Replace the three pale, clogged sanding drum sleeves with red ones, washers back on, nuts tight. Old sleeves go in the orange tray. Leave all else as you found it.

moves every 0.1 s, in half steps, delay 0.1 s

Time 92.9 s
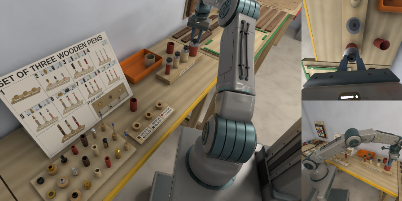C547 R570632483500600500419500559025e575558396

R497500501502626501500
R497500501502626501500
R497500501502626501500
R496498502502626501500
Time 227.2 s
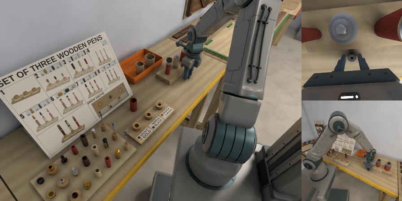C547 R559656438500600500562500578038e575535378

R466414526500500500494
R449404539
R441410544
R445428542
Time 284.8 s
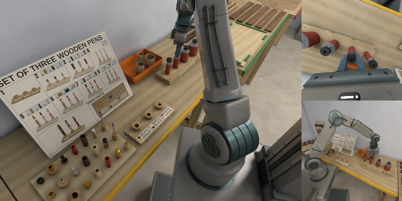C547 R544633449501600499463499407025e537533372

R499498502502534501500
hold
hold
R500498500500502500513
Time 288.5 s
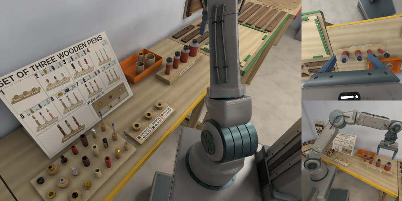C547 R576604460500600500434500425100e550534377

hold
hold
hold
hold
R497500501
done
